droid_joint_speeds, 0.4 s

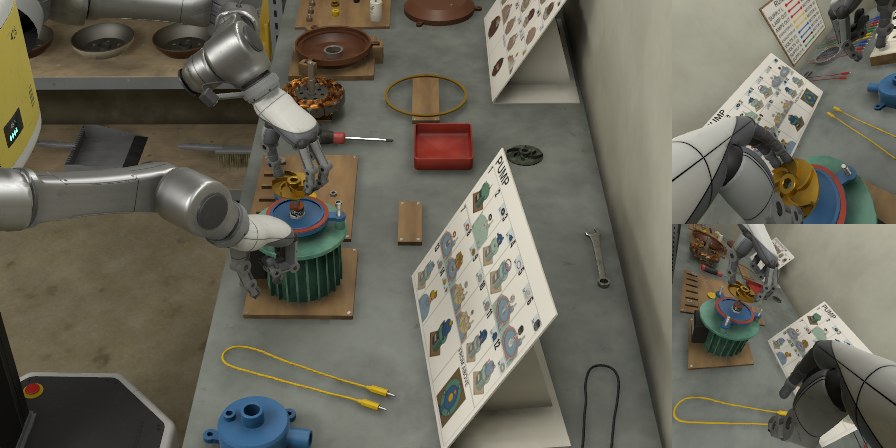R joints 94 91 -105 125 91 -30 7, 576 -326 225, 0 0 -100, 71 70 0, 13, tips 15 30 134, 16 71 135, 7 47 81, -11 43 72. L joints 68 33 -64 119 44 -83 64, 593 -49 221, 2 -1 -100, -86 50 -2, 54, tips 13 -15 134, 26 -84 136, 7 -87 135, -11 -46 60. Torso joints 724. Base. Camera 798 -1569 1246, -7 80 -59, 100 6 -4

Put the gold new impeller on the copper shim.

[0.00, 0.00, 0.00, 0.00, 0.00, 0.00, 0.00, 0.88, 0.000, 0.000, 0.000, 0.000, 0.000, 0.000, 0.000, 0.000, 0.000, 0.000, 0.000, 0.000, -0.07, -0.02, -0.04, -0.04, -0.09, 0.07, -0.01, 0.62, 0.000, 0.000, 0.000, 0.000, 0.000, 0.000, 0.000, 0.000, 0.000, 0.000, 0.000, 0.000, 0.000, 0.000, 0.000, 0.000]
